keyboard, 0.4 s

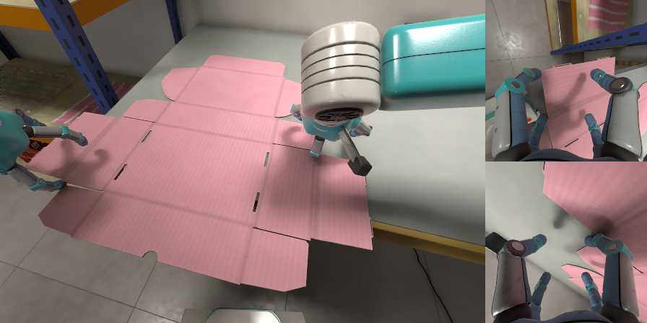R 155 276 312, 31 76 56, -88 1 47, 78, tips 0 -46 123, 44 0 123, 0 45 123, -45 0 123. L -329 290 249, 1 88 47, -44 -42 80, 95, tips 0 54 123, 55 0 123, 0 -54 123, -55 0 123. Base. Head 1 51. Camera 1094, 0 78 63, 100 0 0

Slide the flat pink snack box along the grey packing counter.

R> d2 r8 w2 index 1 0 0 L> a3 r10 s1 z6 middle 0 -1 0
